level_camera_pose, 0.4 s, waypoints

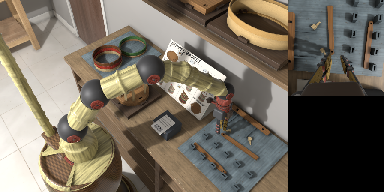R 371 1150 724, 10 99 -10, -70 0 -71, 33. Base. Camera 1223, -2 77 64, 100 3 0
R593787431510599490430500429033 B500500500

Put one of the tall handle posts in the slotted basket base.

R604789426511599489430500429028
